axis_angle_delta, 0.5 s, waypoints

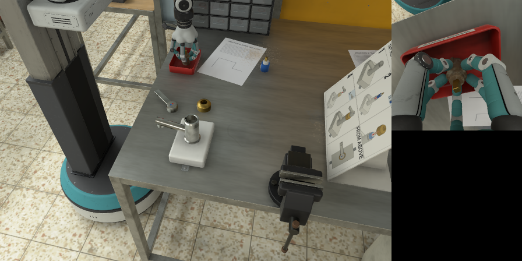R 447 148 41, 0 0 -100, 94 34 0, 33, tips 0 -24 145, 23 -7 145, 14 19 145, -14 20 145, -23 -7 145. Base. Camera 787 -995 878, -17 65 -74, 97 24 -2

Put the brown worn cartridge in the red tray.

position: 0.0 0.0 3.2; gripper: 3.9; thumb: 0.0 -0.3 0.0; index: 0.4 -0.2 0.0; middle: 0.3 0.3 0.0; ring: -0.3 0.3 0.0; little: -0.3 -0.2 0.0
base: 0.0 0.0 0.0
